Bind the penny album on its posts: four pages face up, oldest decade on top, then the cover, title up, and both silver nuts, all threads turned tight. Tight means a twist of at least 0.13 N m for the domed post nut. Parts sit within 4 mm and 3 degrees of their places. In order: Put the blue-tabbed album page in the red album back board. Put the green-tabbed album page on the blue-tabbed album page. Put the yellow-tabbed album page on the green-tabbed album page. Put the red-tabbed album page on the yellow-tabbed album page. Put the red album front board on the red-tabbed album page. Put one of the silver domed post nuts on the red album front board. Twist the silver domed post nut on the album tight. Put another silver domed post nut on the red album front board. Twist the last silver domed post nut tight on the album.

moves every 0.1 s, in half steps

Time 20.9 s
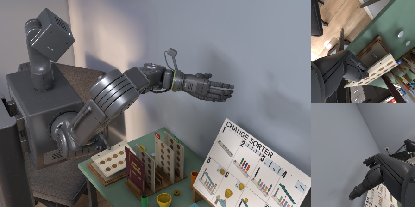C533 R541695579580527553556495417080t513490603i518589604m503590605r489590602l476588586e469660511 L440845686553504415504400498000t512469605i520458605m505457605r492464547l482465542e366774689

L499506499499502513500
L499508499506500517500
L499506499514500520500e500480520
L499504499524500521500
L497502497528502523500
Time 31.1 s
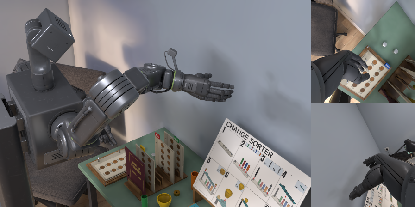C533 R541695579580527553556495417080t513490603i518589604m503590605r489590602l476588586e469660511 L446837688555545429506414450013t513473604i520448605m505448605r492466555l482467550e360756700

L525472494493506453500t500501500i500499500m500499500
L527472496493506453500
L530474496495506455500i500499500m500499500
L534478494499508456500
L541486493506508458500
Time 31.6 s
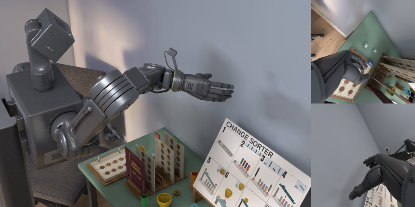C533 R541695579580527553556495417080t513490603i518589604m503590605r489590602l476588586e469660511 L453830687562520424471416454015t513474604i520447605m505447605r492466555l482467550e357761696

L548492492512508458500
L557500492519508459500
L562504492523508461500
L565506492524508462500
L565506492524508462500
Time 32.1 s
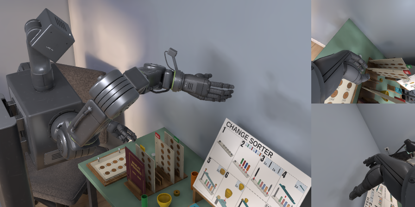C533 R541695579580527553556495417080t513490603i518589604m503590605r489590602l476588586e469660511 L467830686562511422444437446015t513474604i520447605m505447605r492466555l482467550e362777684

L565508492524508462500
L565508492526508461500
L565508492527508462500
L565506492527508462500
L566506493526508463500
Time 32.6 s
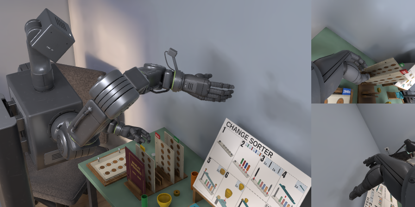C533 R541695579580527553556495417080t513490603i518589604m503590605r489590602l476588586e469660511 L482832685559509420426467441015t513474604i520447605m505447605r492466555l482467550e378789672

L566508493524508462500
L562508492523508463500
L557506492521506468500
L545504492519506473500
L531502494513504482500
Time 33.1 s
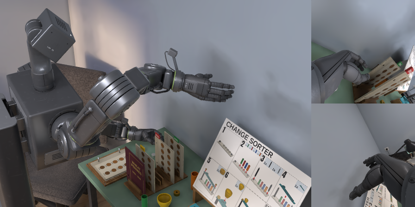C533 R542695579580527553556495417080t513490603i518589604m503590605r489590602l476588586e469660511 L494833683557507418418494443015t513474604i520447605m505447605r492466555l482467550e401791667

L518500496509502489500
hold
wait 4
L497500500
hold
hold
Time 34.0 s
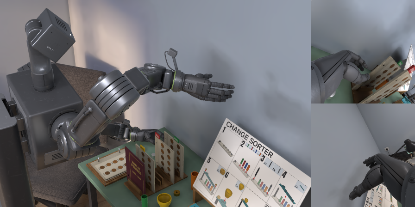C533 R542695579580527553556495417080t513490603i518589604m503590605r489590602l476588586e469660511 L496834683557507418418500443015t513474604i520447605m505447605r492466555l482467550e407789668

L497498500
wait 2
L500498497
L503500492
L509500483
L514500477
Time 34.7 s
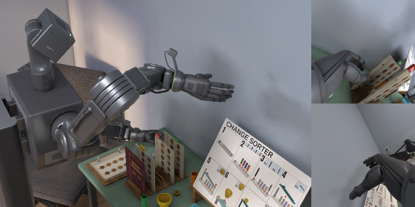C533 R542695579580527553556495417080t513490603i518589604m503590605r489590602l476588586e469660511 L497834681557507418418500443015t513474604i520447605m505447605r492466555l482467550e407789667

L516500473
L516500473
L513500479
L509500486t500498500i500502500m500502500
L506498492t500496500i500504500m500504500
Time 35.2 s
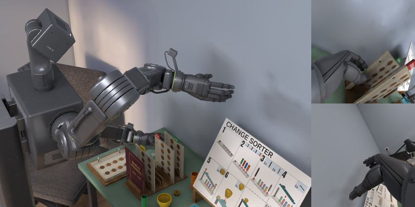C533 R542695579580527553556495417080t513490603i518589604m503590605r489590602l476588586e469660511 L500834677557507418418500443013t513474604i520448605m505448605r492466555l482467550e408790665

hold
L500498497t500497500i500504500m500504500
Lt500497500i500504500m500504500
L500500497t500497500i500504500m500504500
L500498497t500497500i500504500m500504500
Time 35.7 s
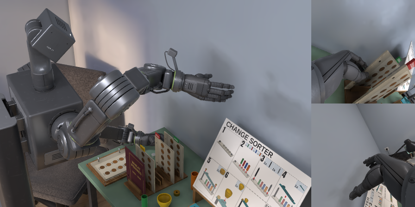C533 R542695579580527553556495417080t513490603i518589604m503590605r489590602l476588586e469660511 L501834676557507418418500443003t513469604i520454605m505454605r492466555l482467550e409790664

Lt500497500i500505500m500505500
Lt500499500i500502500m501500500
L496494501t501492497i499503498m500503498r500500499
L493490504t502484494i498505497m499505496r500500497l501500498
L489480511t502481491i498507496m499508495
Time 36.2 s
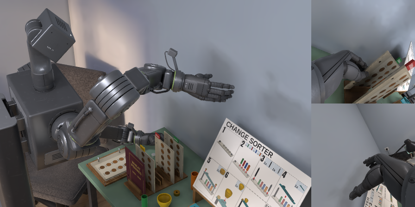C533 R542695579580527553556495417080t513490603i518589604m503590605r489590602l476588586e469660511 L501834676557507418418500443000t513468604i520455605m505455605r492466554l482467549e408790664

L482470521t502483493
L470464538t502483493i498509497m500508496r500500498l501500498
L462462555r500500498e459492535
L450464572r500500498l500500498
L440466585r500500498l500500498
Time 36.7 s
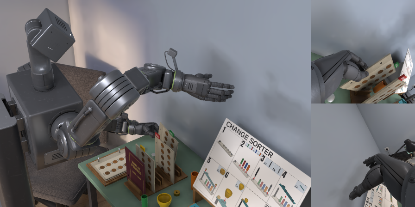C533 R542695579580527553556495417080t513490603i518589604m503590605r489590602l476588586e469660511 L493826688557507418418500443000t513467604i520456605m506455604r492467551l483467546e399790669

L433470589499500501500
L432474585497500503500r500500498l500500498
L433478569494500508500
L435484545489500514500
L436490518483500523500
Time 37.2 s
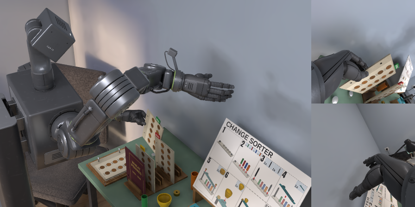C533 R542695579580527553556495417080t513490603i518589604m503590605r489590602l476588586e469660511 L479822703556507418418492443000t513467604i520455605m506455604r492467549l482467544e390786678

L438496497480500528500r500499499l500499499
L438500483477500534500
L439502476476498535500e414478515
L439502473474498537500
L442502473473498535500
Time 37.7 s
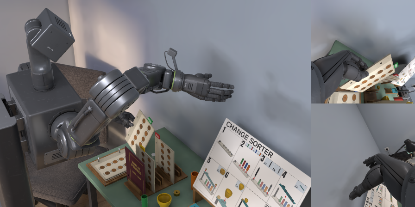C533 R541695579580527553556495417080t513490603i518589604m503590605r489590602l476588586e469660511 L465822699556507417425461446000t513467604i520455605m506455604r492466548l482466543e371783680

L442504473474500534500t503483493i498509496r500499499l500499500
L442504473474500534500
L446510474476500535500
L452514477474498537500
L459522481474498537500
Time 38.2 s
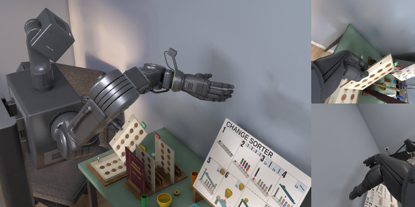C533 R541695579580527553556495417080t513490603i518589604m503590605r489590602l476588586e469660511 L454824694555506417441433456000t513467604i521456605m506455604r492465547l482465543e358774685

L466528483474500537500
L470532484476500535500
L473534484476500535500
L475536486477498537500
L476536484476498538500
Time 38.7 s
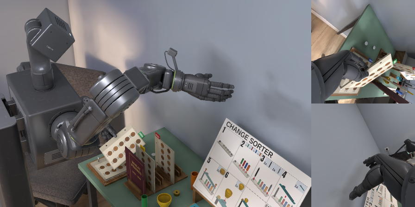C533 R541695580580527553556495417080t513490603i518589604m503590605r489590602l476588586e469660511 L447832691554505416463412471000t513468604i521456605m506456604r492465547l482465543e358770689

L476536484474498537500
L475536486474500537500
L475536486476500535500
L476534484476500535500t503482492i497508496m499507497r499499500
L477532486479498532500
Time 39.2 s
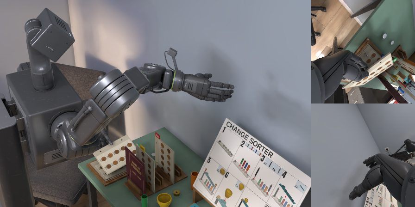C533 R541695580580527553556495417080t513490603i518589604m503590605r489590602l476588586e469660511 L442840688554504416489401489000t513468604i520456605m506456604r492464547l482465543e362770691

L482528487481500530500
L486520491487500521500
L490512493491500514500
hold
L497502497
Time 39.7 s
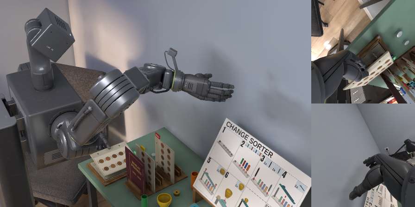C533 R541695579580527553556495417080t513490603i518589604m503590605r489590602l476588586e469660511 L440844686554504416503400497000t513467604i519455605m506456604r491464547l482465543e365772691

hold
hold
hold
L499498499
hold
hold
L500498497
hold
hold
L499498499
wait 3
L497502497499498499500
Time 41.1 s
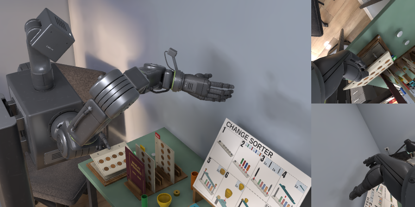C533 R541695579580527553556495417080t513490603i518589604m503590605r489590602l476588586e469660511 L440844686554504416502400497000t513467604i519455605m506456604r491464547l482465543e365772691

L497506497503498500500
L497508497510496501500
L497508497518496507500e487480513
L499504499525498514500
L500502497531500520500
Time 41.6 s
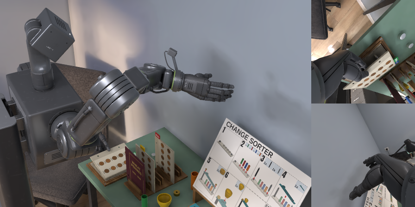C533 R541695579580527553556495417080t513490603i518589604m503590605r489590602l476588586e469660511 L439847686555516418508401486000t513467604i519455605m506455605r491464547l482465543e363769692

L500500497534500523500t502482493i499508497
L500500497534500523500
L500502497534500523500
L501502496534500523500
L500504494534500523500
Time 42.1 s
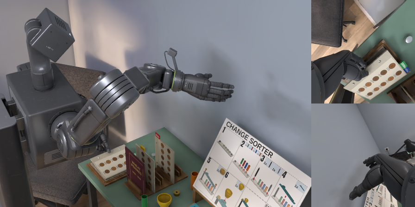C533 R541695579580527553556495417080t513490603i518589604m503590605r489590602l476588586e469660511 L439848686549546426525411461000t514466604i521454606m506454605r491464547l482465543e363762698

L500504497532500521500
L499504499530500519500t501485493m498510495
L497502503525498517500t500492497i498505498m499505497
L494500506521498513500t500501500i500501500m500501500
L491498508517500511500i500499500m501499500
